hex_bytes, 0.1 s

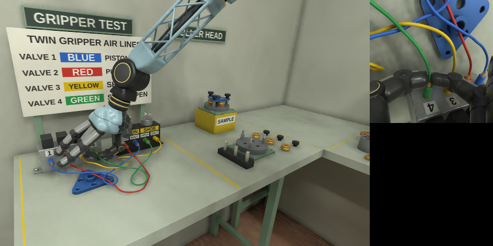R -260 337 610, -40 91 -11, -67 -37 -65, 0, tips 0 -16 158, 30 102 174, 0 7 160, -30 94 176. Camera 369, 2 33 95, 100 -5 0

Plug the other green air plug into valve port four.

7F0801802800800800FFF8007E580C8008147FE80082A80F8008317E6
